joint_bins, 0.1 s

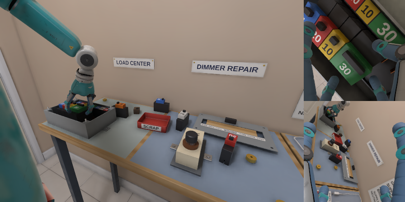R joints 19 54 -3 106 136 -70 25, 402 -236 1166, 3 100 -7, 100 -3 5, 126, tips 0 -73 123, 72 0 123, 0 72 123, -72 0 123. L joints 77 104 -118 105 -100 62 41, 251 642 923, -20 31 -93, 93 36 -8, 73, tips 0 41 123, 73 0 123, 0 -45 124, -43 0 123. Torso joints 519. Base. Head 48 22. Camera 138 69 1151, 62 69 -37, 74 -67 0

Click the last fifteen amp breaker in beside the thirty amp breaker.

128 128 128 128 128 128 128 255 128 128 128 128 128 128 128 128 128 128 128 128 128 128 128 128 128 128 128 163 128 128 128 128 128 128 128 128 128 128 128 128 128 128 128 128 128 128
